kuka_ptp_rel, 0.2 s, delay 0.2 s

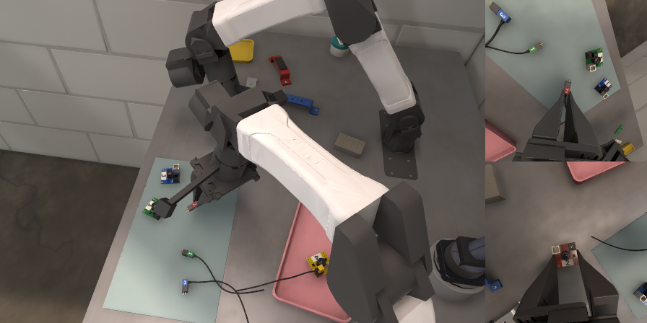R joints 4 37 80 81 75 24, 369 -218 45, -32 23 -92, 40 91 9, 37. L joints 47 51 48 68 95 -88, 461 -46 55, 21 -10 -97, 69 -69 22, 8. Camera 343 302 661, 7 -59 -80, -99 -14 2

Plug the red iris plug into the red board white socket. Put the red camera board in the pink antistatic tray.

R: PTP_REL {A1 3.69, A2 -1.11, A3 -2.18, A4 -5.75, A5 -6.94, A6 0.86}
R: GRIP(27.0)
L: PTP_REL {A1 -1.21, A2 -6.82, A3 -0.23, A4 0.53, A5 -8.27, A6 7.14}
L: GRIP(0.0)
